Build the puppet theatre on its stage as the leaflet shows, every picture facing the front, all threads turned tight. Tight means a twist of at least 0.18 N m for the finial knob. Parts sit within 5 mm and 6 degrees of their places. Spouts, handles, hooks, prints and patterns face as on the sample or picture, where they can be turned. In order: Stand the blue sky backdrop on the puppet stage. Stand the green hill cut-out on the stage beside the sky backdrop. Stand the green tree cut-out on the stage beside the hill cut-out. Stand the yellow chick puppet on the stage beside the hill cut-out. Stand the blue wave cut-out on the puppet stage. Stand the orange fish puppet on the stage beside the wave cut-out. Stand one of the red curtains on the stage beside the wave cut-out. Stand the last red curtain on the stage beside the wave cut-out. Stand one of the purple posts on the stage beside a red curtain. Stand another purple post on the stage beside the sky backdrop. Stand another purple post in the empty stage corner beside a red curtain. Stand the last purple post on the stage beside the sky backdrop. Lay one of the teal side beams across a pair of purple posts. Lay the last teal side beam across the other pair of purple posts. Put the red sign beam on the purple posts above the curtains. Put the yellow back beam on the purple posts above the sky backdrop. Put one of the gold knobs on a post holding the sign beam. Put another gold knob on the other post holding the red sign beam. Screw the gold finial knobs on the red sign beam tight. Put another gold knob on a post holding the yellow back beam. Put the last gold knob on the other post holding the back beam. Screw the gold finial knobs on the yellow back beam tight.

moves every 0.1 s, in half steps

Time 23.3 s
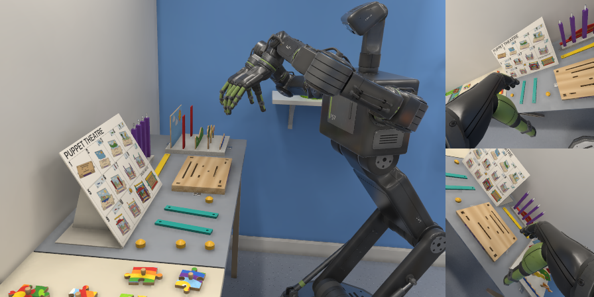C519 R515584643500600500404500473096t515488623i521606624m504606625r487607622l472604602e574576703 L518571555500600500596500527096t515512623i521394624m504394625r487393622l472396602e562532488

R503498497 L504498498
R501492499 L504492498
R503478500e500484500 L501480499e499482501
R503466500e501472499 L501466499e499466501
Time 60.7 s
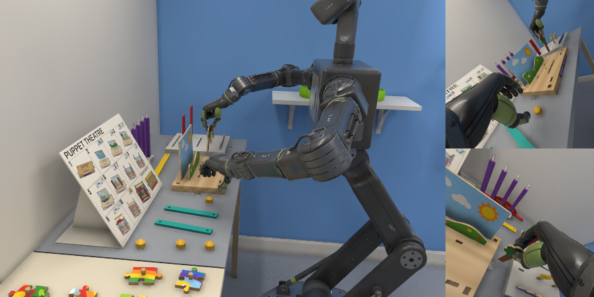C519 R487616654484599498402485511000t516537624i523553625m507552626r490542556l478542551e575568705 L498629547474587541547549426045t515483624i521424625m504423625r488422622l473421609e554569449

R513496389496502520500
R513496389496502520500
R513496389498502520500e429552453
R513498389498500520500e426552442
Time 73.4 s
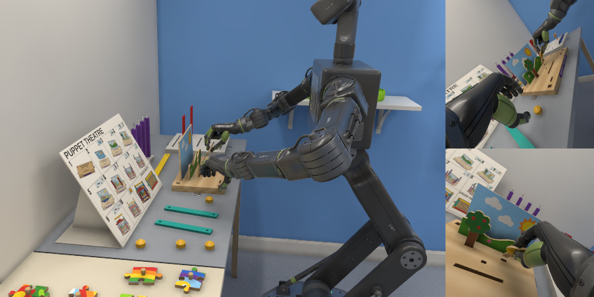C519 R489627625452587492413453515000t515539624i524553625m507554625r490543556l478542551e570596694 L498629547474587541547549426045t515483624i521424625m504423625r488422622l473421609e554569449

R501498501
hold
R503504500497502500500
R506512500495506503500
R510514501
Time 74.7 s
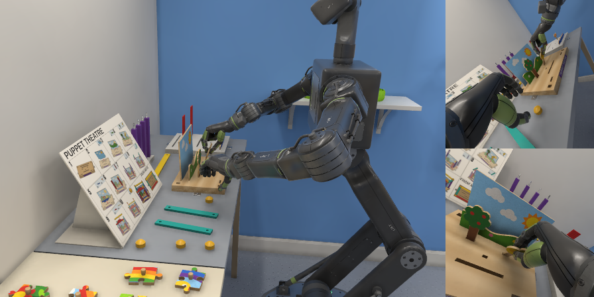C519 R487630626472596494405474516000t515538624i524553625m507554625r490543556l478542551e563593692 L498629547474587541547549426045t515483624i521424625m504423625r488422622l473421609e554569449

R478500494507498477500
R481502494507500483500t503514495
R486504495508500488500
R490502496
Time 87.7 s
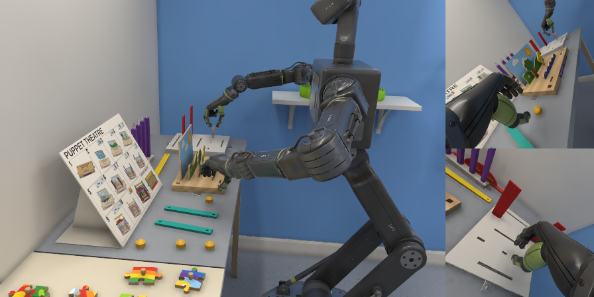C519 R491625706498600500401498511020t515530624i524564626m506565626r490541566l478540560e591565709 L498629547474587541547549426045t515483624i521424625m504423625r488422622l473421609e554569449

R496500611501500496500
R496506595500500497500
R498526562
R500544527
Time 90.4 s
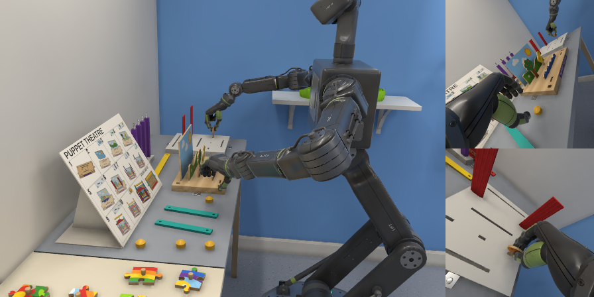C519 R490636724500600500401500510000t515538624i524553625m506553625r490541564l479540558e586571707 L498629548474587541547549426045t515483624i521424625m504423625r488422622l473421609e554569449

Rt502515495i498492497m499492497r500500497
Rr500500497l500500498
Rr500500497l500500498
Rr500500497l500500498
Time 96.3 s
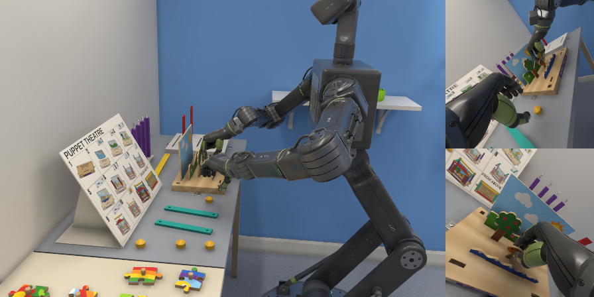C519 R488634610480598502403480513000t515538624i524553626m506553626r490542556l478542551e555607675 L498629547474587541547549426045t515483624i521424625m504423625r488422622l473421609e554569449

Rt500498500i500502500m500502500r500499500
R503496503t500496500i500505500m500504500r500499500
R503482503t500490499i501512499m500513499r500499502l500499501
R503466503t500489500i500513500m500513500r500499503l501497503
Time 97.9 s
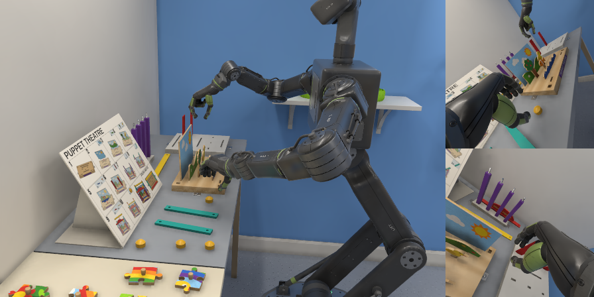C519 R476603657493600501401493511026t515526624i524567625m506567626r490540566l479539559e562582696 L497629547474587541547549426045t515483624i521424625m504423625r488422622l473421609e554569449

R433496591500500494500
R437498586500498494500
R444504579500498494500
R453514565501500496500
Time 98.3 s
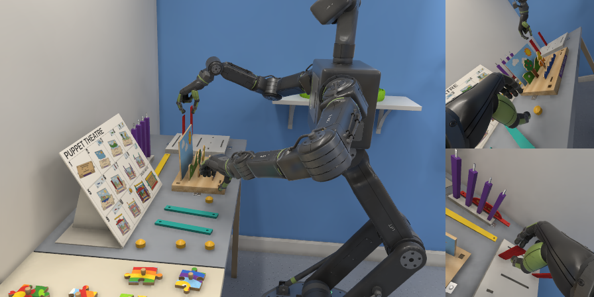C519 R462603677499600500401499510026t515526624i524567625m506567626r490540566l479539560e556580694 L498629547474587541547549426045t515483624i521424625m504423625r488422622l473421609e555569449

R471532539
R489544512
R500544500e506512500
R503532500
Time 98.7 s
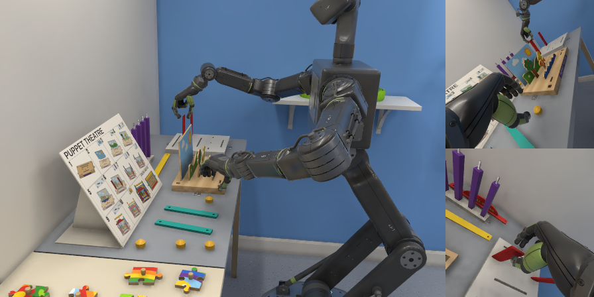C519 R458611682500600500401500510026t515526624i524567625m506567626r490540566l479539560e555581693 L498629547474587541547549426045t515483624i521424625m504423625r488422622l473421609e555569449

R503516500500500500500
hold
hold
hold
hold
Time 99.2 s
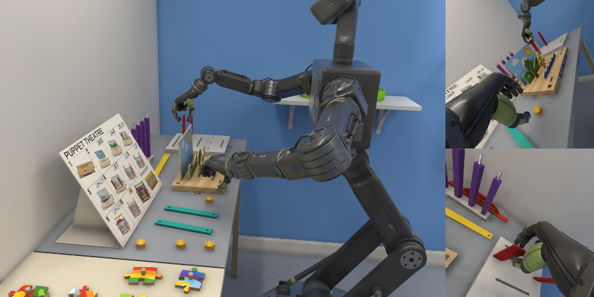C519 R458614682500600500401500510026t515526624i524567625m506567626r490540566l479539560e555582693 L498629547474587541547549426045t515483624i521424625m504423625r488422622l473421609e555569449

hold
R503498497
hold
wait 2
R503498500t500505500i500495500m500494500
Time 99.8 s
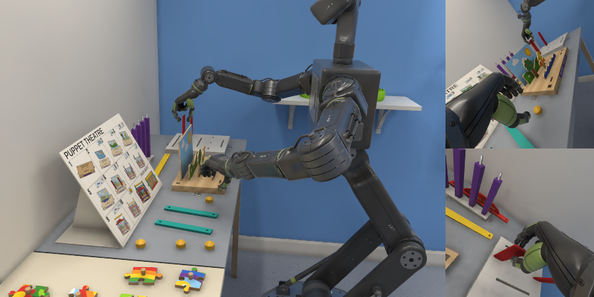C519 R458614682500600500401500510026t515527624i524567625m506567626r490540566l479539560e555582693 L498629547474587541547549426045t515483624i521424625m504423625r488422622l473421609e555569449

hold
Ri500495500m500494500
Rt500504500i500495500m500494499
Rt500504500i500495500m500494500
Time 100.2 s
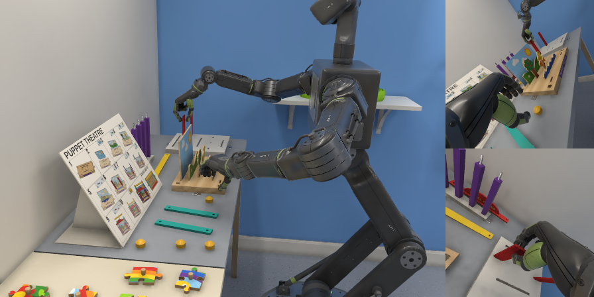C519 R458614682500600500401500510012t515532624i524560625m506559625r490540566l479539560e555582693 L498629547474587541547549426045t515483624i521424625m504423625r488422622l473421609e555569449

Rt500504500i500495500m500495500
Rt500504500i500495500m500495500
Rt500504500i500495500m500494500
Rt500504500i500495500
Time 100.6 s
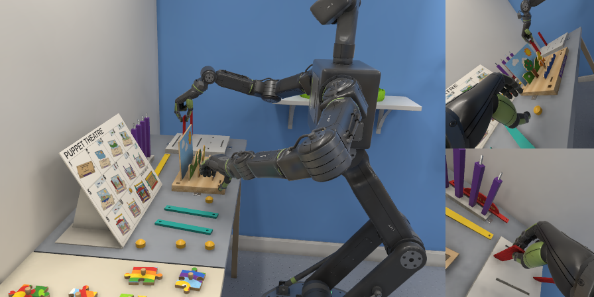C519 R458614682500600500401500510003t515536625i524554626m507553626r490540566l479539560e555582693 L498629547474587541547549426045t515483624i521424625m504423625r488422622l473421609e555569449

Rt500502499i500499499m500498499
Rt501509497i499497498m499497497r500501498l500500499
Rt501515495i498495498m499494496r500500497l501500497
Rt502516494i498494498m499493496r500500497
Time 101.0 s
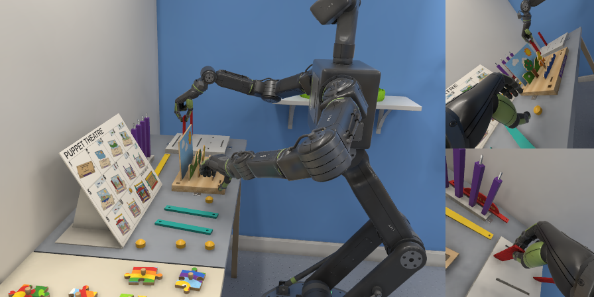C519 R458614682500600500401500510001t515538624i523554625m506553625r490540564l479539558e555582693 L498629547474587541547549426045t515483624i521424625m504423625r488422622l473421609e555569449

Ri498493498m499492496r500500497l501501497
Ri499493497r500500497l501500497
Rm500491496r500500497l500500498
Rr500500497l500500498
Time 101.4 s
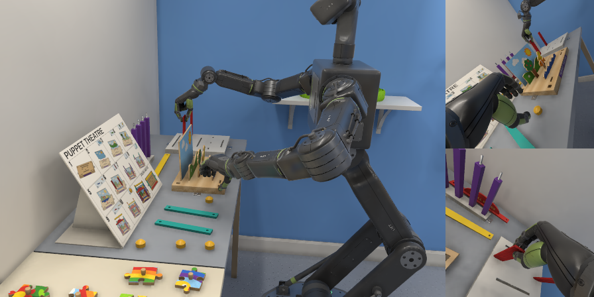C519 R458614682500600500401500510000t515538624i524553625m506553625r490540560l479539555e555582693 L498629547474587541547549426045t515483624i521424625m504423625r488422622l473421609e555569449

R503488500
R501474499t501515495m499492496r500501497l500501498
R504462493
R513458482500500497500
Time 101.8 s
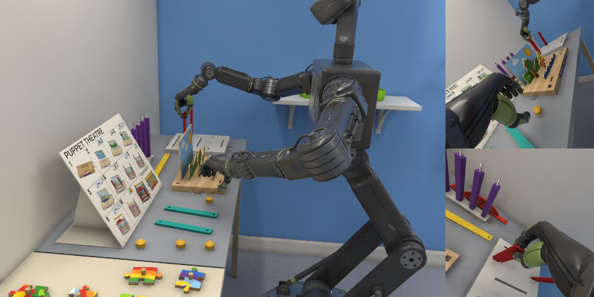C519 R458608681500600500401500510000t515538624i524553625m506553625r490541557l479540552e555581693 L498629547474587541547549426045t515483624i521424625m504423625r488422622l473421609e555569449

R525464463498500493500r500501499l500501499
R540472437497500492500
R553478416496500489500
R559478408495500488500r499501499l500501499
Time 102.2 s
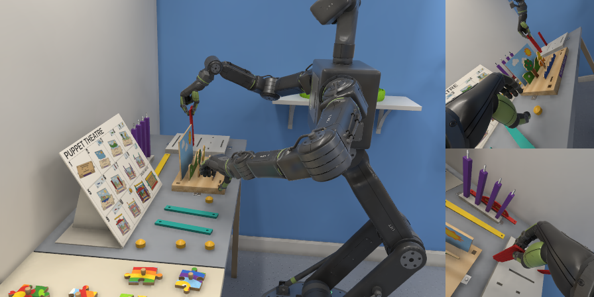C519 R468602666507600498401507510000t515538624i524553625m506553625r490542557l478541552e554579693 L498629547474587541547549426045t515483624i521424625m504423625r488422622l473421609e555569449

R561478404495498488500
R562478403495498485500
R556482400495500485500
R547488395493500486500e460502467
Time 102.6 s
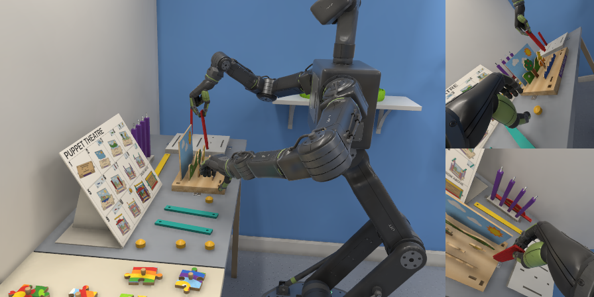C519 R480599644516598494402517509000t515538624i524553625m506553625r490542556l478542551e550580690 L498629547474587541547549426045t515483624i521424625m504423625r488422622l473421609e555569449

R537494391493500486500e452502458
R526504389495498485500e446490455
R516510386495498485500e443476453
R510514386495500488500e444478445
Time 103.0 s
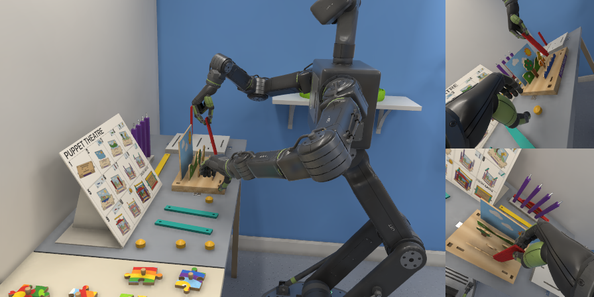C519 R485600619527596491404528508000t515538624i524553625m506553625r490542556l478542551e539578680 L498629547474587541547549426045t515483624i521424625m504423625r488422622l473421609e554569449

R509514388495500488500e447476442
R506516391495500488500e449484434
R505516400494500489500
R508520416495500490500
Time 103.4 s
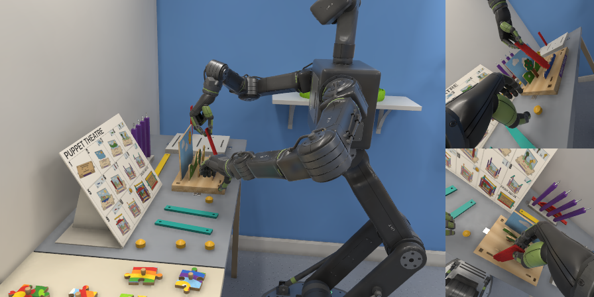C519 R487604595536593487407537507000t515538624i524553625m506553625r490542556l478542551e528575666 L498629547474587541547549426045t515483624i521424625m504423625r488422622l473421609e555569449

R506522444497500495500
R503528479
R501524499i498495498r500501500
hold
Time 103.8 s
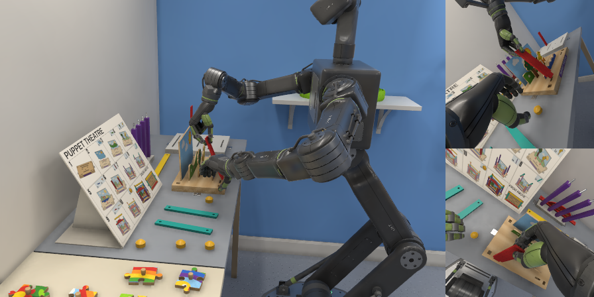C519 R487609590537592487408538507000t515538624i523553625m506553625r490543556l478542551e526578660 L498629547474587541547549426045t515483624i521424625m504423625r488422622l473421609e555569449

hold
hold
R503498500
R501502501497496500500
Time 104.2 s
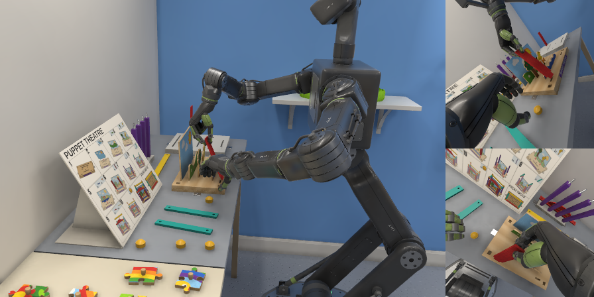C519 R487609590537592487408538506000t515538624i523554625m506553625r490543556l478542551e526579660 L498629547474587541547549426045t515483624i521424625m504423625r488422622l473421609e555569449

R496510502493488502500
R492512503493486505500
R493508505
R496502504
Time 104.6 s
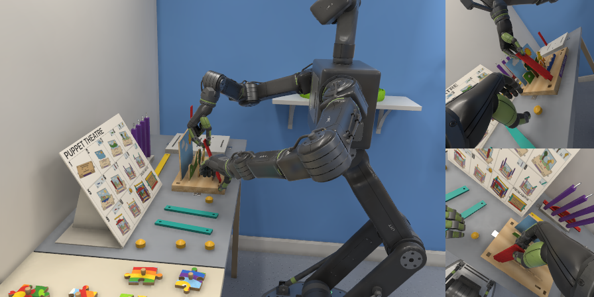C519 R485612590536592486407536498000t515538624i523554625m506553625r490543556l478542551e528580662 L498629547474587541547549426045t515483624i521424625m504423625r488422622l473421609e555569449

R502498504499500504500
R514494502502502513500
R531492498506502521500
R539492495509502526500
